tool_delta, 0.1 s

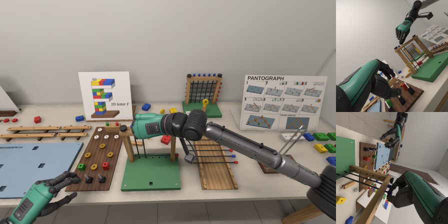R -96 356 355, -37 49 79, -91 -1 -41, 1, tips 15 36 124, 16 59 125, 6 45 63, -10 43 56, -22 42 51. L -305 480 197, 34 66 67, -31 75 -58, 36, tips 19 -16 126, 21 -67 126, 4 -67 125, -9 -33 68, -20 -33 62. Base. Head 0 35. Camera 1353, 0 64 77, 100 0 0

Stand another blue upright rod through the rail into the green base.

R506500504500500500499t502512496i502488496m500500500r500500500l500500500 L500500500500500500501t500500500i500500500r500500499l501500500 B500500500
